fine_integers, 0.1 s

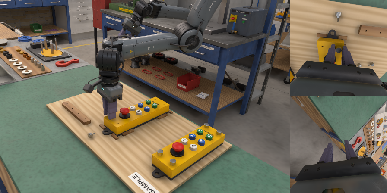R 489 -117 184, 52 15 -84, 77 35 53, 38. L 426 448 74, 0 0 -100, 68 -73 0, 24. Base. Camera 239 1216 565, 7 -88 -47, -99 -10 5
48876,-11742,18356,14989,22603,6038,3781,42616,44835,7377,-29213,-11546,-41,2432,0,0,0

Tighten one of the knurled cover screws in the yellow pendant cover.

48882,-11707,18331,14994,22605,6039,3781,42620,44841,7388,-29197,-11595,-37,32,1,1,3
